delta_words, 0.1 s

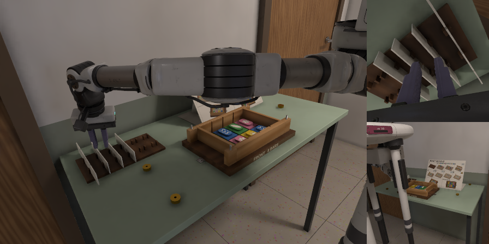R -280 340 589, -11 98 19, -97 -7 -23, 20. Base. Camera 445, -3 44 90, 100 7 0

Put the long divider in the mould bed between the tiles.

R left 34 down 7 near 8 tipaway 3 ccw 16 tipright 2 B500500500
